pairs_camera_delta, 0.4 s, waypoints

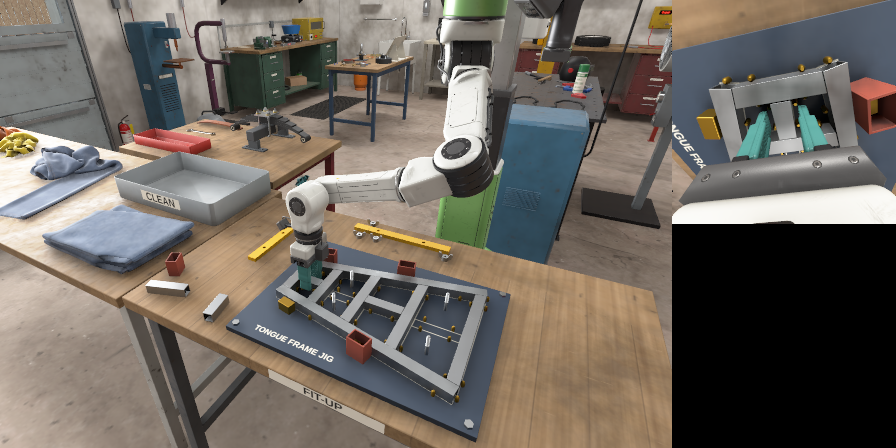R -64 141 992, 1 87 50, 48 -44 76, 40. Base. Camera 658, -1 -87 -50

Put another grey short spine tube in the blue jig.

position x=+0 y=-63 z=-36 rotation rx=-0.1 ry=+0.0 rz=+0.0 | base forward=+0 left=+0 turn_left=+0.0
